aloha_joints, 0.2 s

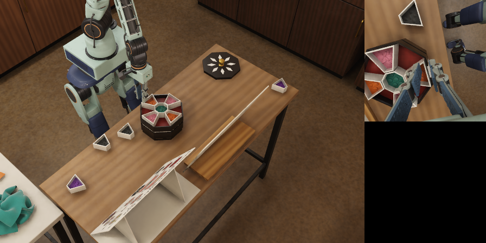R joints -28 10 -37 143 11 29 71, 317 -40 150, 1 -1 -100, -100 -2 -1, 20. Torso joints 412. Base. Camera 1229 -830 1479, -41 47 -78, 75 66 1
[-0.491, 0.174, -0.647, 2.491, 0.193, 0.503, 1.239, 0.14, 0.412, 0.000, 0.000, 0.000]

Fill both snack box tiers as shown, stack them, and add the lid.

[-0.271, 0.251, -0.620, 2.468, 0.307, 0.483, 0.932, 0.14, 0.412, 0.000, 0.000, 0.000]
